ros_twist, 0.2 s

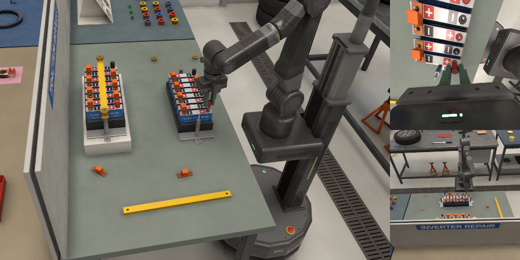R 389 13 127, 0 0 -100, -96 -27 0, 18. Base. Camera 765 1121 1067, -21 -70 -68, -97 21 8

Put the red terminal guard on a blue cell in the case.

twist: {linear: {x: 0.007, y: 0.004, z: -0.031}, angular: {x: 0.00, y: 0.00, z: 0.00}}
gripper: {position: 0.000}
cmd_vel: {linear: {x: 0.000, y: 0.000}, angular: {z: 0.00}}
